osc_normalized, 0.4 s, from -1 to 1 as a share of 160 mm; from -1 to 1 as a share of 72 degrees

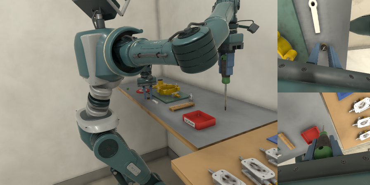R 319 -418 229, -2 -1 -100, -32 -95 2, 32. L 284 103 19, -1 -1 -100, -90 44 0, 24. Base. Camera -234 -866 380, 41 87 -29, 88 -45 -11

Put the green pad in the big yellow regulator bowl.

[0.000, 0.000, 0.000, 0.000, 0.000, 0.000, 1.00, 0.003, 0.008, 0.056, 0.000, 0.000, 0.000, 0.57, 0.000, 0.000, 0.000]
